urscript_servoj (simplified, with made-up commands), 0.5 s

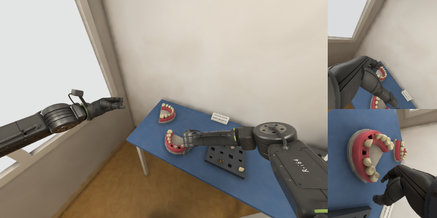R joints 75 25 -118 89 28 -64 42, 556 -152 105, 20 -64 -74, 78 56 -27, 24, tips 13 14 104, 12 65 105, 5 37 62, -9 33 55, -18 33 48. L joints 43 83 -47 131 49 -29 132, 505 209 430, 37 -89 -26, -85 -44 29, 81, tips 13 10 103, 18 -89 104, 3 -89 105, -11 -90 102, -24 -88 86. Torso joints 912. Base. Camera 137 7 739, 74 4 -67, 6 -100 0
right: servoj([1.3152, 0.4425, -2.0509, 1.5486, 0.4847, -1.1122, 0.7263])
right: rq_move(178)
right: set_thumb([0.013, 0.014, 0.104])
right: set_index([0.012, 0.065, 0.105])
right: set_middle([0.005, 0.037, 0.062])
right: set_ring([-0.009, 0.033, 0.055])
right: set_little([-0.018, 0.033, 0.048])
left: servoj([0.7542, 1.4409, -0.8168, 2.2817, 0.8582, -0.4990, 2.3104])
left: rq_move(0)
left: set_thumb([0.013, 0.010, 0.103])
left: set_index([0.018, -0.089, 0.104])
left: set_middle([0.003, -0.089, 0.105])
left: set_ring([-0.011, -0.090, 0.102])
left: set_little([-0.024, -0.088, 0.086])
set_torso([0.912])
set_base([0.000, 0.000, 0.0000])

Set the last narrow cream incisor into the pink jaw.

right: servoj([1.2909, 0.6488, -1.9966, 1.5474, 0.4768, -1.1673, 0.9539])
right: set_ring([-0.009, 0.033, 0.056])
right: set_little([-0.017, 0.033, 0.050])
left: servoj([0.7559, 1.4415, -0.8164, 2.2818, 0.8616, -0.5003, 2.3090])
set_base([0.000, 0.000, 0.0001])
